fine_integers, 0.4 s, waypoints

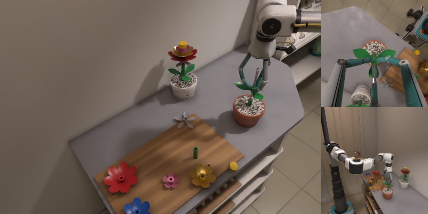R 466 -493 961, 0 0 -100, 6 100 0, 15, tips 0 -15 198, 12 6 198, -12 6 198. Base. Camera 153 191 1593, 55 -43 -71, -68 -73 -8
46556,-49252,96079,-968,-31374,-16,1505,0,-1511,19833,1187,631,19835,-1160,634,19815,0,0,0

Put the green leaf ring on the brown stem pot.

46605,-49311,91544,-971,-31413,-8,51,0,-609,19569,87,-169,19335,-129,-114,19415,2,-5,0
